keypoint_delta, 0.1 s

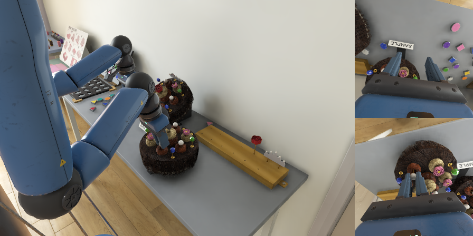R -59 484 609, 20 97 17, -64 0 77, 15. L -197 473 888, 5 100 4, -64 0 77, 63. Camera 620, -1 54 84, 100 2 0

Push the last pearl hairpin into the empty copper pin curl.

R500512500497500504503501496 L500500500500500500500500500
